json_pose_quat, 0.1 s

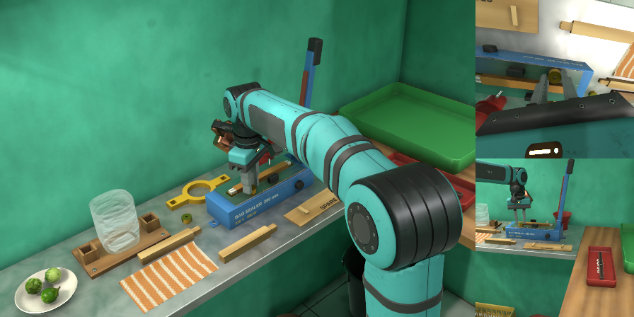R 551 -393 931, 0 0 -100, 1 100 0, 26. Camera 29 486 1656, 45 -72 -53, -87 -49 -7
{"arm": {"position": [0.551, -0.393, 0.931], "rotation": [0.000, 0.004, 1.000, 0.002], "gripper": 0.026}}

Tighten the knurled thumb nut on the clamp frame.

{"arm": {"position": [0.551, -0.393, 0.932], "rotation": [0.000, 0.254, 0.967, 0.002], "gripper": 0.012}}
